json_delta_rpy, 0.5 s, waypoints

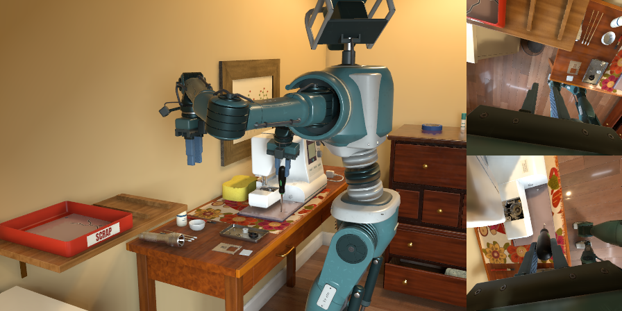R 313 -182 949, 12 -24 -96, -99 -5 -11, 25. L 358 328 1095, 1 0 -100, 1 -100 0, 24. Base. Camera -365 1397 1382, 48 -85 -21, -87 -49 -2

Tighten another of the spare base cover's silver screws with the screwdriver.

{"right": {"position": {"x": -2.2, "y": 0.3, "z": -3.4}, "rotation": {"roll": 13.6, "pitch": -8.3, "yaw": -63.0}, "grip": 0.00}, "left": {"position": {"x": 0.1, "y": -0.2, "z": -0.3}, "grip": 0.23}, "base": {"forward": -0.2, "left": 0.0, "turn_left": 0.0}}
